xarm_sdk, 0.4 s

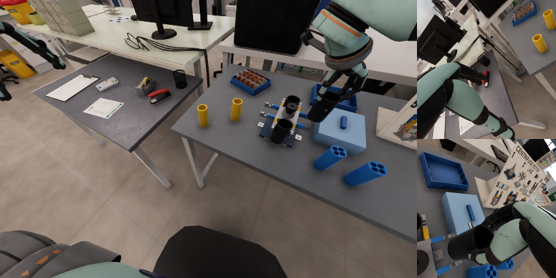R 564 -199 187, -1 -1 -100, 34 -94 0, 39, tips 13 12 104, 18 63 105, 3 63 105. L 320 390 323, 0 0 -100, -100 0 0, 81, tips 13 10 103, 18 -89 104, 3 -90 105. Base. Camera 178 24 439, 56 20 -80, 26 -96 -5
right.set_servo_cartesian([563.7, -199.3, 187.3, 179.8, 0.4, 20.0])
right.set_gripper_position(410)
right.move_thumb(12.7, 11.8, 104.5)
right.move_index(18.3, 63.1, 105.3)
right.move_middle(2.8, 63.5, 105.4)
left.set_servo_cartesian([319.9, 389.6, 323.1, 179.9, -0.1, -90.0])
left.set_gripper_position(850)
left.move_thumb(12.7, 10.3, 103.3)
left.move_index(17.8, -89.0, 104.3)
left.move_middle(3.4, -89.5, 105.2)
base.move(0.0, 0.0, 0.0)

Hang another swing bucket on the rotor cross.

right.set_servo_cartesian([567.5, -190.8, 179.7, 179.6, 0.3, 16.7])
right.set_gripper_position(252)
right.move_thumb(14.2, 39.3, 97.5)
right.move_index(17.2, 47.1, 101.8)
right.move_middle(3.9, 52.9, 102.4)
left.set_servo_cartesian([319.6, 388.8, 323.4, 179.9, -0.1, -90.0])
base.move(-0.1, 0.2, 0.0)
